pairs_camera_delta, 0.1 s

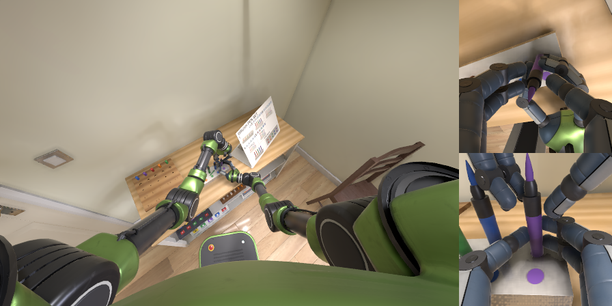R -51 68 995, -64 -59 49, 76 -55 35, 7, tips 0 -13 145, 12 11 146, -12 12 145. L -50 42 959, -17 55 82, 97 -6 24, 21, tips 0 20 145, 12 -18 146, -12 -19 146. Base. Camera 939, 0 -54 -84

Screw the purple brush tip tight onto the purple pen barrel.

R: position x=+1 y=+1 z=+0 grip=-7 thumb thumb_x=+0 thumb_y=+22 thumb_z=-11 index index_x=+0 index_y=-19 index_z=-9 middle middle_x=+0 middle_y=-18 middle_z=-8 | L: position x=+0 y=+0 z=+0 rotation rx=+2.0 ry=-18.0 rz=-28.9 grip=-5 thumb thumb_x=+0 thumb_y=-3 thumb_z=-1 index index_x=+0 index_y=+2 index_z=+0 middle middle_x=+0 middle_y=+1 middle_z=+0 | base forward=+0 left=+0 turn_left=+0.0
